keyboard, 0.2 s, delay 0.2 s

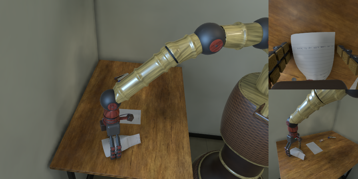R -72 826 618, -1 100 0, -31 0 95, 115. Camera 834, 2 62 78, 100 -3 0

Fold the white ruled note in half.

> r1 x19
